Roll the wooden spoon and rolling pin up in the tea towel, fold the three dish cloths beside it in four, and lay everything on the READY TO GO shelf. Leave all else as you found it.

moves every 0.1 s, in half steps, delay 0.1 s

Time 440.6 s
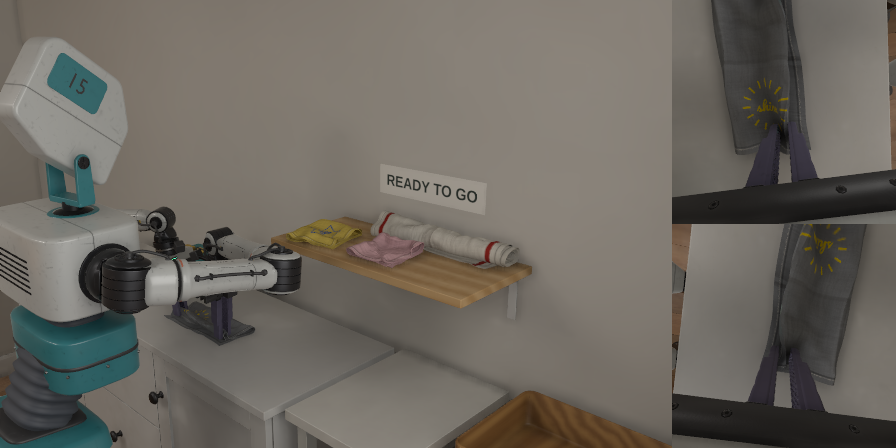C517 R424697662494599514568493573016e469626590 L390697697514599495432506427013e306631710

R500500500500500500497 L500500500500500500497
hold
R500500500500500500497 L500500500500500500497
hold
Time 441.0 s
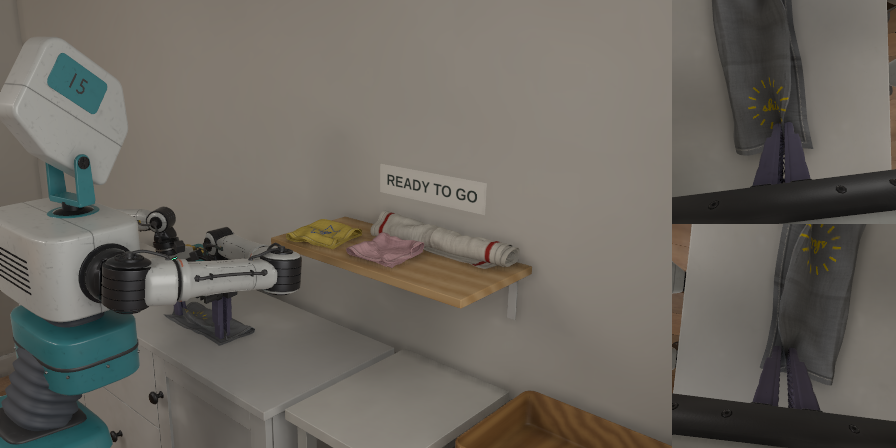C517 R424697662494599514568493573010e469626590 L390697697514599495432506427004e306631710

R500502500500500500497
L500500500500500500507
hold
hold
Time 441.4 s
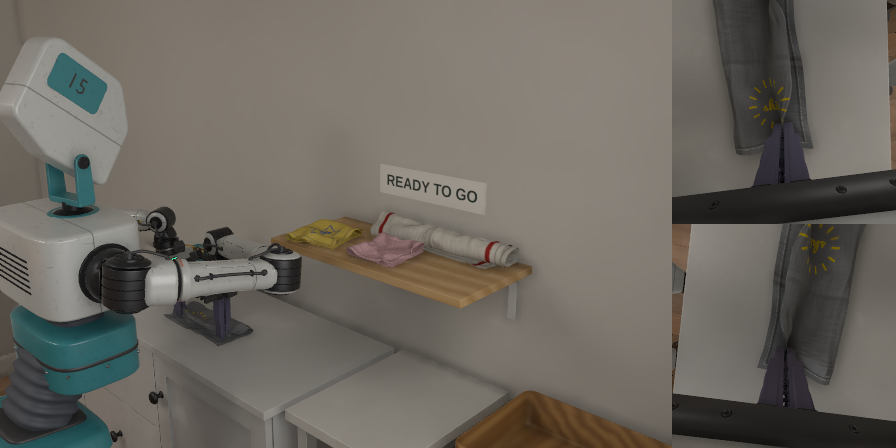C517 R424697662494599515568493573003e469626590 L390697697514599495432506427003e306631710

hold
R500500500500500500507
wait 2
R498494499 L500494500
R499486497 L498484499
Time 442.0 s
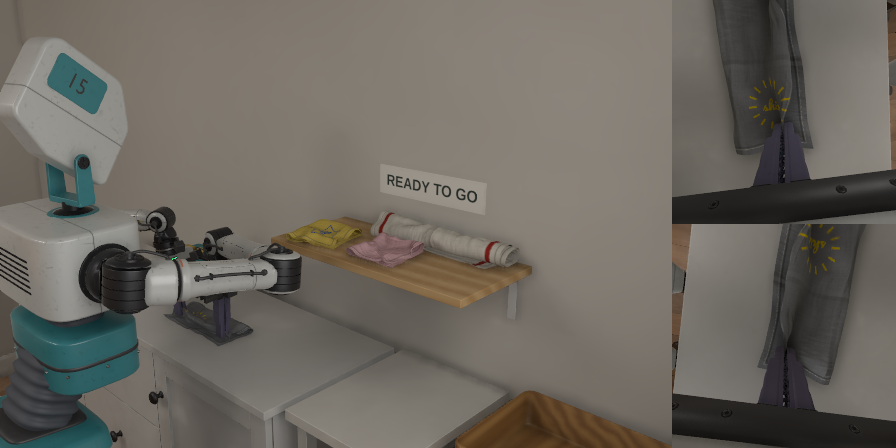C517 R424696662494599514568493573003e469626590 L390697697514599495432506427003e306631710

R499474497 L497474498
R499468497 L495470497
R498472499 L495472497
R500480500 L498480496
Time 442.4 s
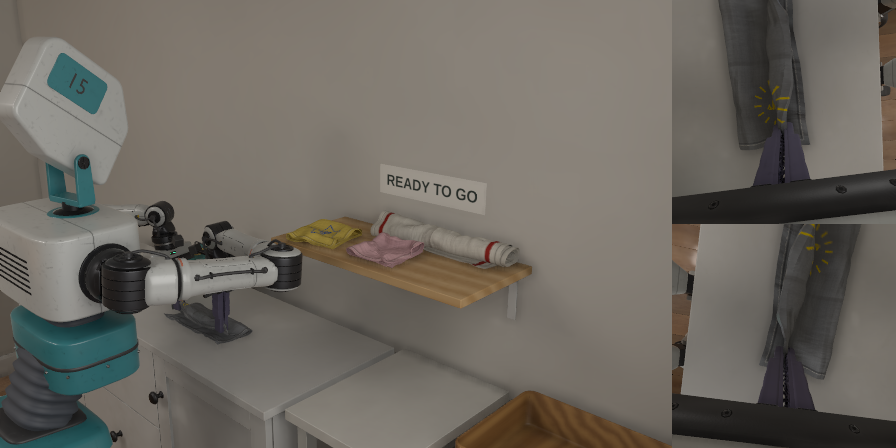C517 R424692661494599515568493573003e469624589 L389692696514599495432506427003e306630710

R498490499 L499490497
hold
R500500500
hold
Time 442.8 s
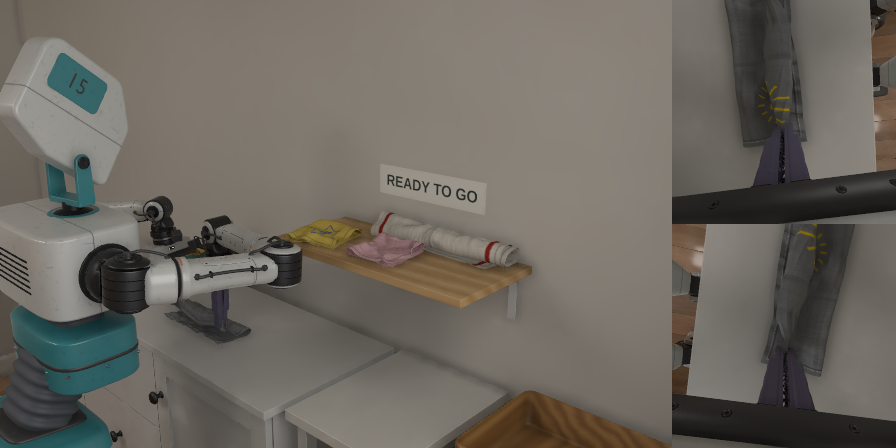C517 R423689661494599514568493573003e469622589 L389689696514599495432506427003e306629711

R500500500500500500540 L500500500500500500540
R500500500500500500540 L500500500500500500540
R500500500500500500540 L500500500500500500540
R500500500500500500540 L500500500500500500540
R500500500500500500540 L500500500500500500540
R500500500500500500540 L500500500500500500540
R500500500500500500540 L500500500500500500540
R500500500500500500528 L500500500500500500533
hold
